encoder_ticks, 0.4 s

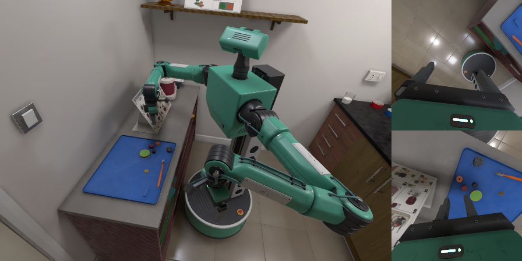R joints 76 54 -79 125 -98 94 69, 460 -224 194, 0 -1 -100, -1 100 -1, 35. L joints 7 88 9 127 98 -104 38, 390 448 313, 0 0 -100, 0 -100 0, 110. Torso joints 660. Base. Camera 598 732 900, -32 -71 -63, -93 36 7
2909,2666,1144,3475,937,3119,2837,35,2128,3044,2152,3488,3161,860,2475,110,660,0,0,2048

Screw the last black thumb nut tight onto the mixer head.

2845,2526,1066,3374,823,3050,2699,35,2127,3040,2154,3489,3159,857,2476,110,660,0,0,2048
